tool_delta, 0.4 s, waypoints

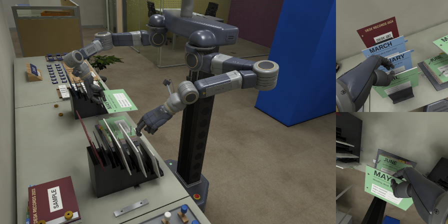R -263 558 1099, 92 37 9, -36 92 -14, 0, tips 22 67 108, 21 78 126, 3 74 127, -10 38 58, -21 38 54. L -45 567 842, -19 93 31, 86 0 52, 14, tips 18 -56 117, 22 -83 127, 4 -87 126, -10 -38 58, -21 -37 55. Base. Camera 795, 3 49 87, 100 -6 0

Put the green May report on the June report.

R506561530504499504500t503514486i500484497m501488496r500500500l501500500 L488506519501500500499t500500500i500500500m500500500r500500500l501500500 B500500500
